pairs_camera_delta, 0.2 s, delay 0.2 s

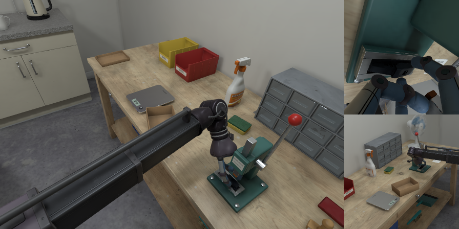R 203 219 702, 28 95 15, 42 2 -91, 35, tips 0 26 101, 23 12 150, -21 12 151. Camera 673, 4 -75 -67

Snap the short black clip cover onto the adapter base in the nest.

position x=+0 y=-1 z=-1 rotation rx=-0.5 ry=+0.0 rz=-0.2 grip=+3 thumb thumb_x=+0 thumb_y=+4 thumb_z=-2 index index_x=-1 index_y=+0 index_z=+0 middle middle_x=+0 middle_y=+0 middle_z=+0
